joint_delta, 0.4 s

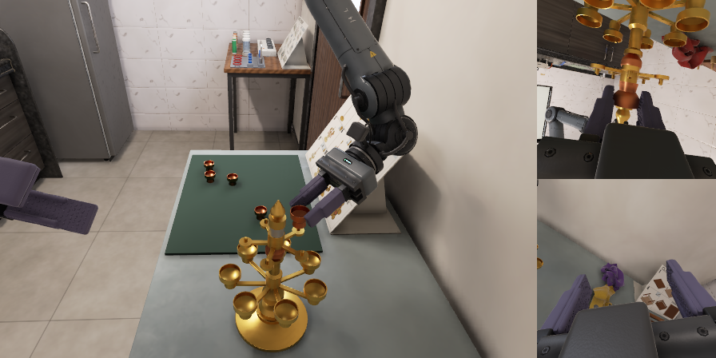R joints -38 12 3 134 -22 -11 -40, 398 -170 430, 89 42 -17, 38 -48 79, 94. L joints 68 25 -126 46 -17 73 -152, 482 153 244, -38 -80 -47, 90 -43 0, 31. Torso joints 725. Base. Camera 651 -263 597, -42 72 -55, 85 52 3

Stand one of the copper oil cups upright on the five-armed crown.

L479482498460512514501469 B500500500
